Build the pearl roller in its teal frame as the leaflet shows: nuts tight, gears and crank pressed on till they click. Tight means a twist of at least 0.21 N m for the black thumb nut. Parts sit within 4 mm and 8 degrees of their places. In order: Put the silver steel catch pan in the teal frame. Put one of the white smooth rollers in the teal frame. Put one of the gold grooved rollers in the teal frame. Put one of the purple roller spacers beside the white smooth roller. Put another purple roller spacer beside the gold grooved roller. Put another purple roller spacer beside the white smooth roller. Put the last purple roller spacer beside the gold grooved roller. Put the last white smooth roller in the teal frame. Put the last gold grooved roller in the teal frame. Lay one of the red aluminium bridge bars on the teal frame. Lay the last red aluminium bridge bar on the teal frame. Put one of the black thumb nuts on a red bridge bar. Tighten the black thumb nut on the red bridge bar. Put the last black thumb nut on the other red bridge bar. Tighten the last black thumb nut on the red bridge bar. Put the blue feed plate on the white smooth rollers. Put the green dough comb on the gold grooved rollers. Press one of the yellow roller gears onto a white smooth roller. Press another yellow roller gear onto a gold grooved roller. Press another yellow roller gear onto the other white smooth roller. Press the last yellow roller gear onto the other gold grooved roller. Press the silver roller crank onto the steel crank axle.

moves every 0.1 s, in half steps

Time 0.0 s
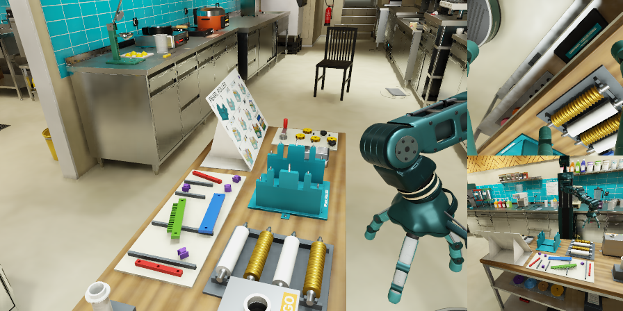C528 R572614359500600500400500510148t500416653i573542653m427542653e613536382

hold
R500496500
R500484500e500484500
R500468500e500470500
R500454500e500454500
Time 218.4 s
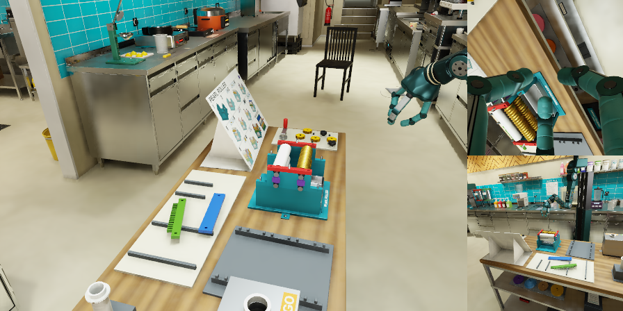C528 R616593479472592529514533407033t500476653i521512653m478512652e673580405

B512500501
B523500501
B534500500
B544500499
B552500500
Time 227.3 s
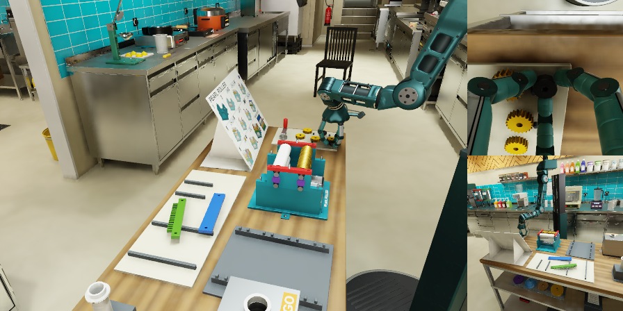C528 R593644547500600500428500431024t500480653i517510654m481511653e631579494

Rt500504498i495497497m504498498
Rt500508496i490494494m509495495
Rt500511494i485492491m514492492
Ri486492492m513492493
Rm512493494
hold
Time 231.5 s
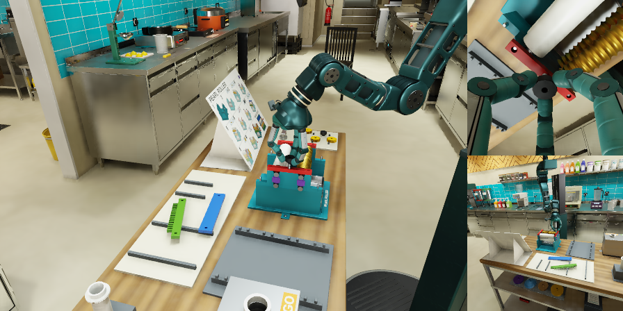C528 R533607447499600498600501497022t500481652i516509652m482510651e610572467

R499508498i487492493m511492494
R500508500i487492493m511492494
R500510500i487492493m511492494
R501510502i487492493m511492494
R500506500i487492493m511492494
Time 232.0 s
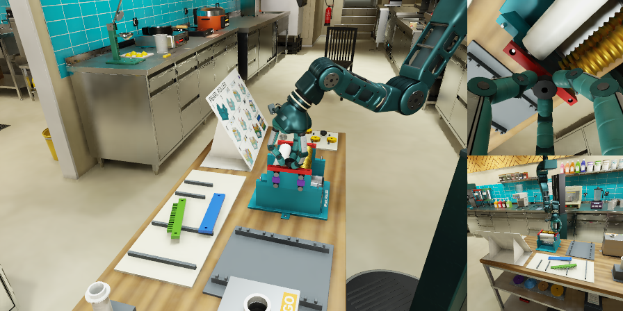C528 R533609447499600498600501497022t500481652i516509652m482510651e611572467

R500504500m511492494
Ri487492493m511492494
Ri487492493m511492494
Rm511492494
Rm511492494
Rt500505498i493496497m506496497
Rt500501500i499500500m501500500
Rt500499500i501500500m499500500
Rt500498500i501501500m499501500
Rt500498500i502501500m498501500
Rt500497500i502501500m498501500
Rt500491500i509505500m492505500
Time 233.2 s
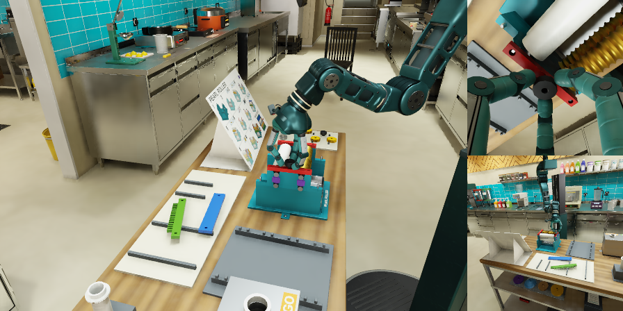C528 R533609447499600498600501497028t500478652i518511653m479512652e611572467

Rt500490500i510506500m491505500
Rm494504500
Rt500496500
hold
hold
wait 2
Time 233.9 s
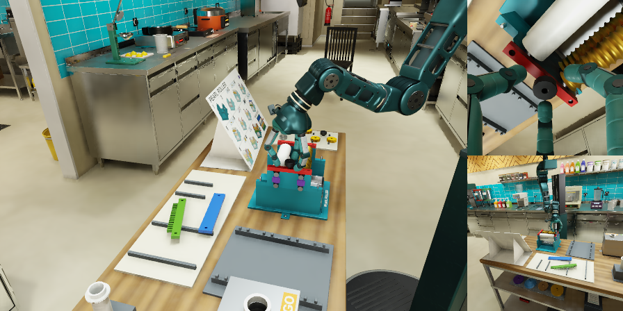C528 R533609447499600498600501497048t500468652i528516653m472516652e611572467

R508498507
R521494518503502501500
R532496521
R534496516502500499500
R532500508
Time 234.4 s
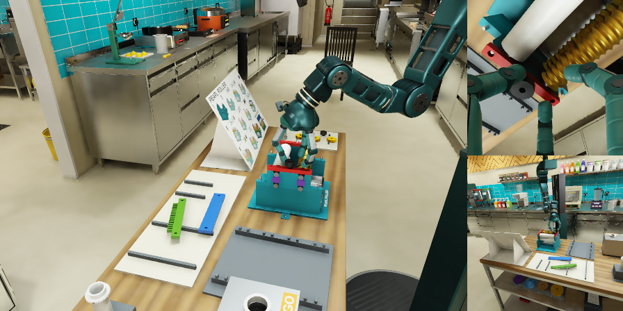C528 R539608450499600499600501497049t500466653i528516653m472516652e616575469

R529500503
R528502496
R527502487t500504499
R523502479
R513500470t500505499
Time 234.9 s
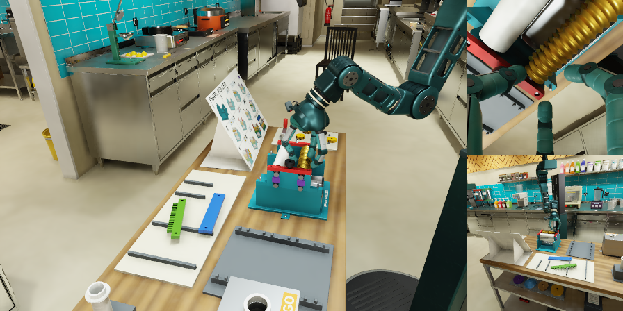C528 R545609449499600500600501496047t500469652i528516653m472516652e620577469

R504500466
R495500466
R486502471t500497501
R479500477t500495501
R474500487t500493502
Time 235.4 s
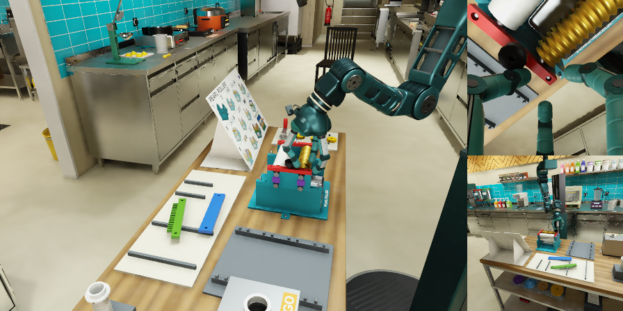C528 R544609442500600500600500497044t500473651i528516653m472516652e618576466

R470500496t500492502
R469500506t500491502
R470500516t500491502
R477500524t500492502
R485502531
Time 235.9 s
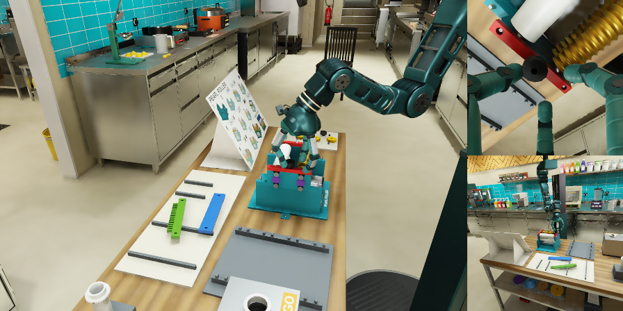C528 R538609444500600499600500497051t500464653i528516653m472516652e614574466

R496502530
R504500528t500501500
R509498520t500504499
R514500517t500505499
R520500512t500505499
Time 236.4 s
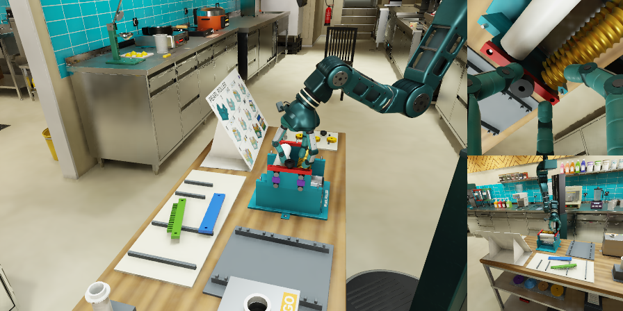C528 R539609450499600499600501497051t500464653i528516653m472516652e616575469

R526500506t500505499
R529500498t500506499
R527500487t500507498
R523500479
R513500470
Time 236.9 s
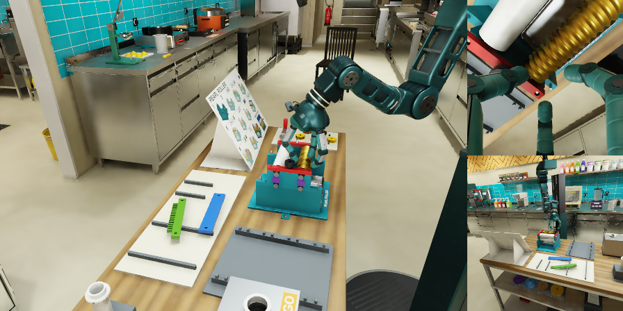C528 R545609449499600500600501496046t500471651i528516653m472516652e620577469

R503502469
R494502469
R487500475t500497501
R480500479t500495502
R475500488t500494502
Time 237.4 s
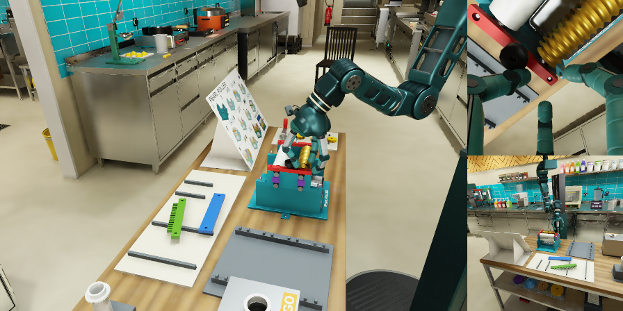C528 R544609442500600499600500497044t500474651i528516653m472516652e618575466

R473500496t500493503
R471500505t500491503
R472500515t500491503
R478500523t500492502
R487502530t500494501
